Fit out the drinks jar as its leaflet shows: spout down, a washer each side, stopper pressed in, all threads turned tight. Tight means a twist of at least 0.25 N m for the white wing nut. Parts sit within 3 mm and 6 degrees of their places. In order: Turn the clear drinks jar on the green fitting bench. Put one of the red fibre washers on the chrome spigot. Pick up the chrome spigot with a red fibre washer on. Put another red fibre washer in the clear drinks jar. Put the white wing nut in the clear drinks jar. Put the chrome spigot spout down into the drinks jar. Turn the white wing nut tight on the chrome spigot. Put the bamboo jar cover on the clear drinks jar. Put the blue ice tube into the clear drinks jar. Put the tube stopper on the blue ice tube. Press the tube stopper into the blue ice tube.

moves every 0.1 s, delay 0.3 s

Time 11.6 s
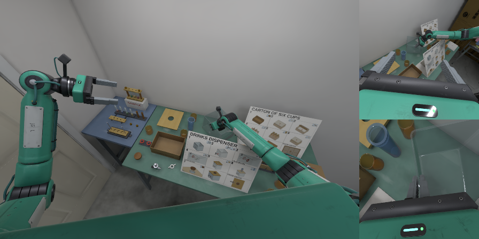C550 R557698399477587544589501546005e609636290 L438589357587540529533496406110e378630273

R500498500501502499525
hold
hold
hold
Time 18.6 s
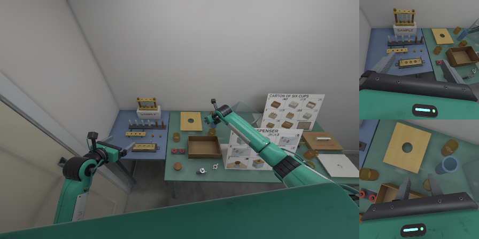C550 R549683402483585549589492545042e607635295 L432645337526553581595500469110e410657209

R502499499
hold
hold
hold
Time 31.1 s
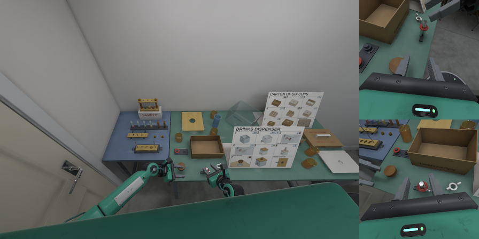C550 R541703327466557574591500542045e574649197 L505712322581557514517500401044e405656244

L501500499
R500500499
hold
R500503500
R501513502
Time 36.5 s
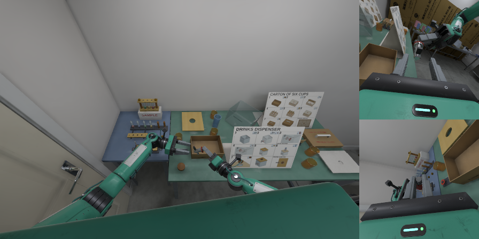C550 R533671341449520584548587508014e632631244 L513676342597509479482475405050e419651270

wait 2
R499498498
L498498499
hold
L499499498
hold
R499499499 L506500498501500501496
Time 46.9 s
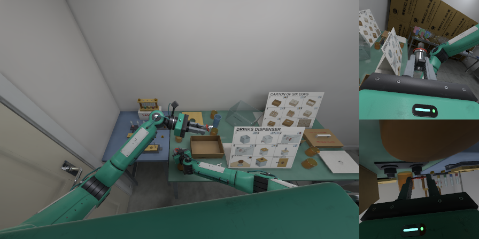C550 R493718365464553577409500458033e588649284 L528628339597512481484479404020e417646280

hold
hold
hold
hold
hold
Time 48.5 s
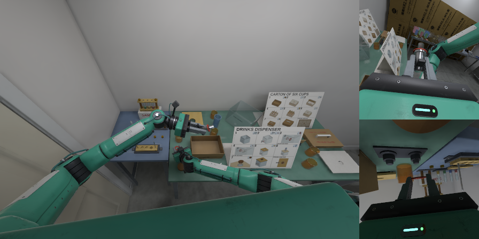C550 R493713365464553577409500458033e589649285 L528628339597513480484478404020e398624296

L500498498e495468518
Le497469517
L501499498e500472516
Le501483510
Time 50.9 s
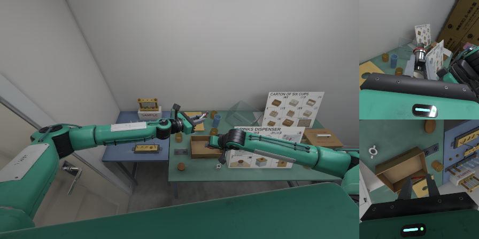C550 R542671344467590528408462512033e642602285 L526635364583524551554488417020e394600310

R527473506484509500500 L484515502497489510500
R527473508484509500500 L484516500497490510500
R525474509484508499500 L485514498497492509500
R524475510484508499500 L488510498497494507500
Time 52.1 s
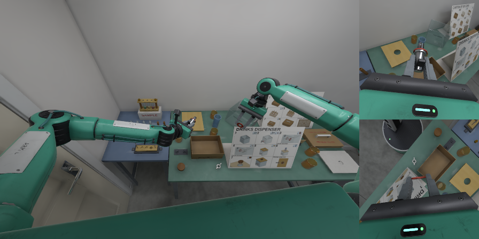C550 R577638357469591472424494565033e642588293 L513648367555547569578500437020e397592315

R499499498500500499500
hold
hold
R499499499
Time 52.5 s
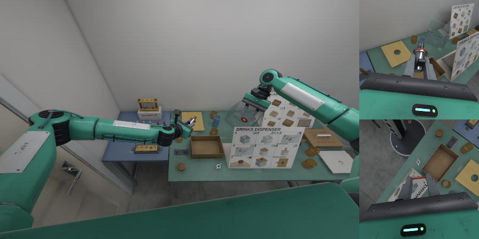C550 R580635360468589467427499568033e641588295 L513648367556547569578500437020e397591314

hold
B501498499
B506493498
B512485496
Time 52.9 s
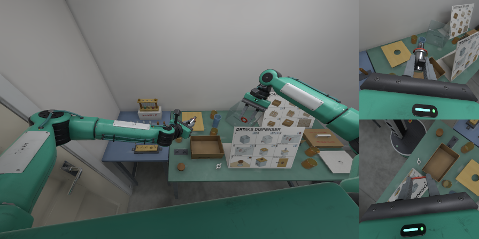C550 R580635360469589467427500568033e641588296 L513648367556547569578500437020e397592315

B518477493
B523469491
B529463489
B533457488
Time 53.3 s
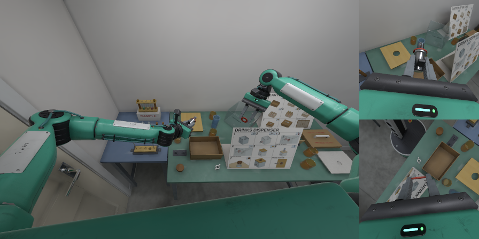C550 R580635361470589467427500568033e644588298 L514648368556546569578500437020e400592318

B536453486
B538450485
B539448485
B540447485
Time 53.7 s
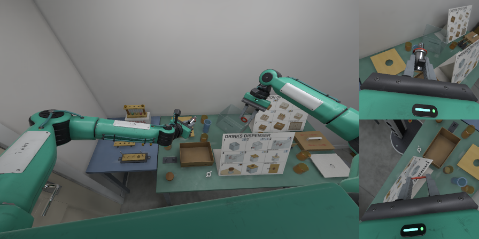C550 R580635360469589467427500568033e641588296 L514648367556547569578500437020e397592315

B540448485
B538450485
B536453486
B533457487
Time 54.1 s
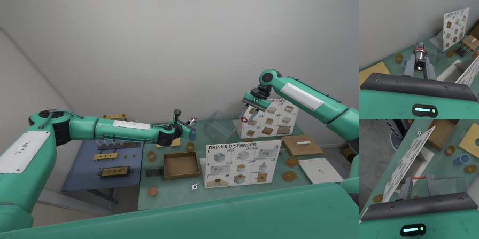C550 R580635360469589467427500568033e644588297 L514648367556547569578500437020e400592318

B529462489
B524469491
B518476493
B512484495
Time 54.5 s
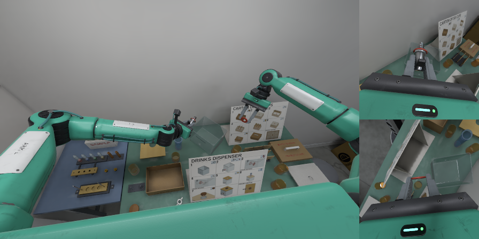C550 R579636359469589467427500568033e640588295 L513648367555547569578500437020e396591314

B506492498
hold
hold
hold
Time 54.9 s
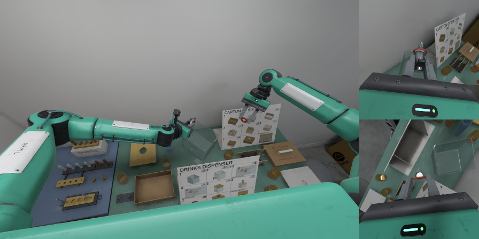C550 R579636359469589467427500568033e640588294 L513648366555547569578500437020e395591313

L501500500
hold
hold
hold
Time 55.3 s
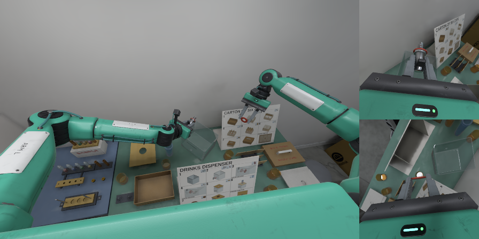C550 R580635360469589467427500568033e642588296 L513648367556546569578500437020e397592315

hold
L498509493502502498500
L498521488504504496500
L495533485503503497500
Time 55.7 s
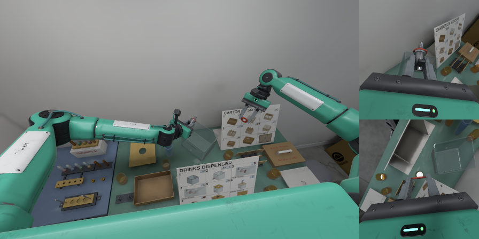C550 R580635360469589467427500568033e641588295 L513648367556547569578500437020e396592314

R499499499 L492540484502502500500
L491544482500501500500
L491545481498500500500
L491545480496500503500
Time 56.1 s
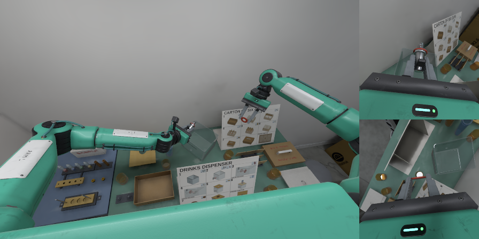C550 R580635360469589467427500568033e641588296 L513657363560543568575499434020e394602309

L492545480494501507500
L494539483493500509500
L495529488494500508500
L496516493497500505500
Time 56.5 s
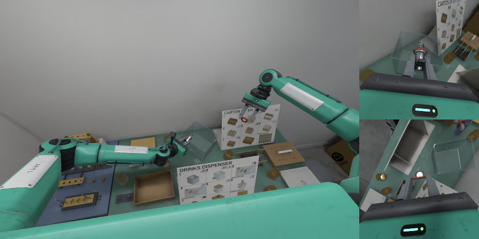C550 R580635360469589467427500568033e641588296 L509678355560546566575499433020e394615301

hold
hold
hold
L500517500499500500500
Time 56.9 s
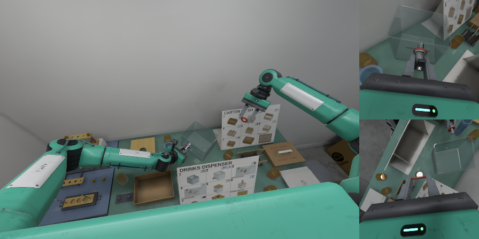C550 R580636360469589467427500568033e641588296 L507692350554557562574502433020e397616303

L500535501499500499500
L500541501499500499500
L500540502499501499500
L499540502499501499500
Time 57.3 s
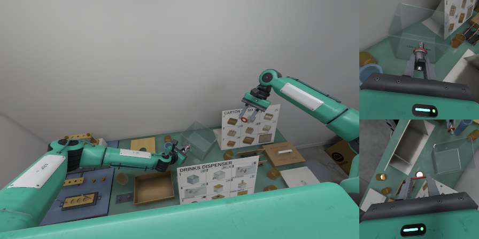C550 R580635360469589467427500568033e641588296 L507695351554558562574502433020e398617302

L499537501499500499500
L499523499
hold
hold
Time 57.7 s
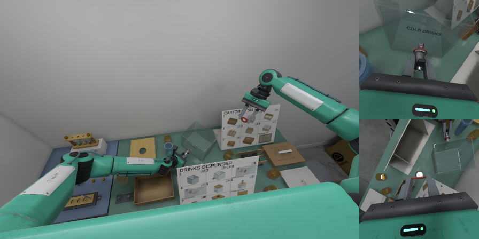C550 R580635360469589467427500568033e641588296 L507713352556558560574499432020e404629295

hold
hold
hold
hold
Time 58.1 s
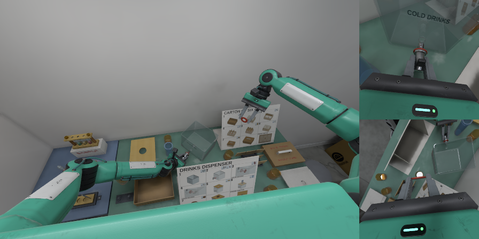C550 R580635360469589467427500568033e641588296 L507719352556558560574499433020e406633292

hold
L500498500
hold
L499499499
hold
L501499499
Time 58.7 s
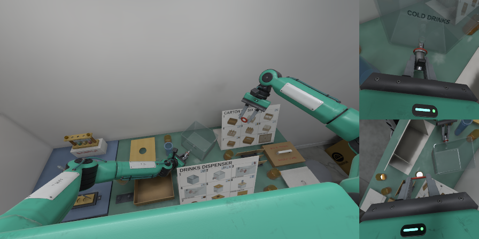C550 R580635360469589467427500568033e641588296 L507719352556558560574499433020e406633292

L504498501
L505497502
L504498504
L502500504
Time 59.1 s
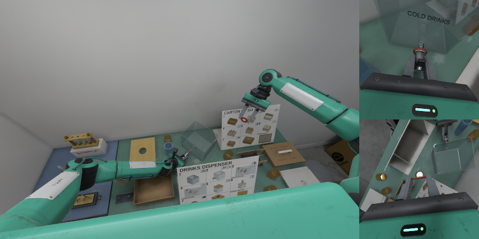C550 R580635360469589467427500568033e641588296 L508719352556558560574499433020e407633292

L501502502
L502502500500500499500
L502502500
L501502501
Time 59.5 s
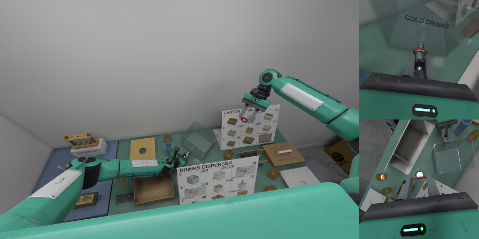C550 R580635360469589467427500568033e641588296 L510719354556558560574499433020e409633293

L501500501
L501500501
L501499502
L501499501
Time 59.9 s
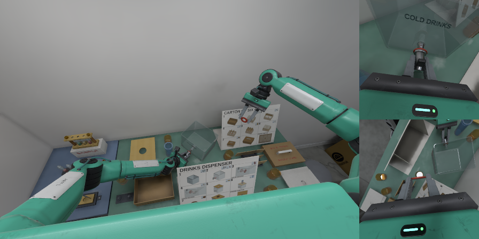C550 R580635360469589467427500568033e641588296 L511720355556557560574498433020e411634292

hold
hold
hold
R490510500 L502499502
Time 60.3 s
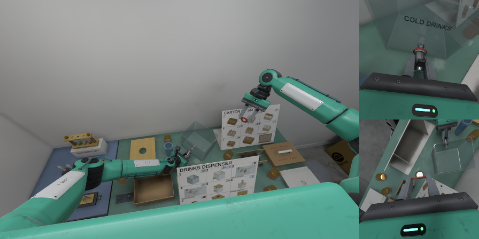C550 R580635360469589467427500568033e641588296 L512720356556557560574498433020e412634293

R480522503 L504499505
R472532505500500499500 L506499506
R466537506501500499500 L505499505
R463540505 L502499503
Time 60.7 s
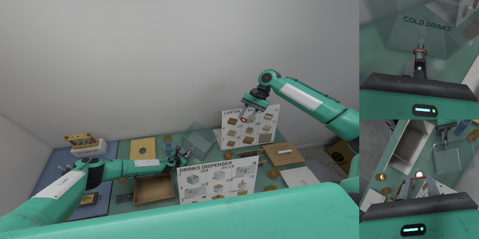C550 R578637360469589467427500568033e640589297 L512720357556557560574498433020e412634293

R463540504502500499500
R463539504
R463539505501500499500
R462538505501500499500
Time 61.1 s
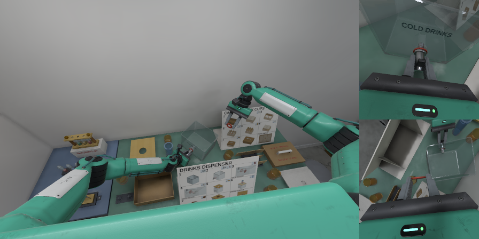C550 R564654363470589467427501568033e631598303 L514720359556557560574498432020e415634294

R462538504501500499500e468519515
R463539503501500499500e467518514
R465541503
R467543503
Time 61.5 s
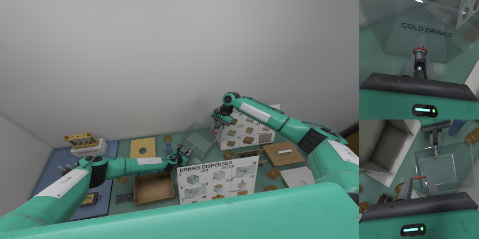C550 R548671366471590468427501568033e619609309 L514720359556558560574498433020e415634295

R470544503501499500500
R475546503
R481547503
R490542503502500500500
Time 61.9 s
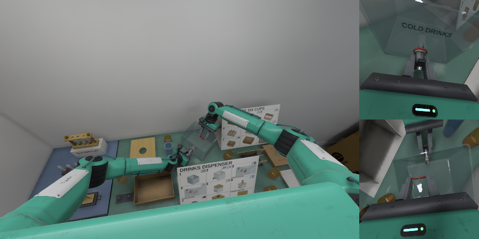C550 R533690368472590468427501568033e604618314 L514720359556557560574498433020e415634295

R498532503502499500500
R502517502
R501504500
hold
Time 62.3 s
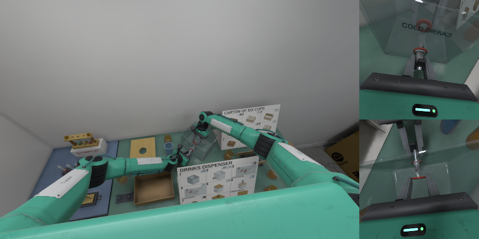C550 R524711369472590468426501567033e589626315 L515720359556557560574498432020e416634294

hold
R499502495497500502500
R497505492495500505500
R496506491494500506500
